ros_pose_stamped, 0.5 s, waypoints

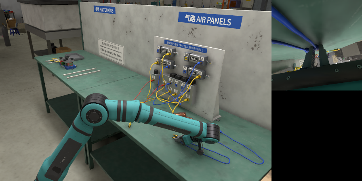R 812 -39 865, -35 72 -60, -90 -43 1, 13. Base. Camera 318 -902 1597, 25 88 -41, 96 -28 0
pose: {position: {x: 0.8117, y: -0.0388, z: 0.8654}, orientation: {x: -0.757, y: 0.478, z: 0.380, w: 0.235}}
gripper: {position: 0.0128}
base: {forward: 0.0000, left: 0.0000, turn_left: 0.000}

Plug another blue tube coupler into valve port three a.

pose: {position: {x: 0.8146, y: -0.0453, z: 0.8888}, orientation: {x: -0.757, y: 0.478, z: 0.380, w: 0.235}}
gripper: {position: 0.0000}
base: {forward: 0.0002, left: 0.0001, turn_left: 0.000}
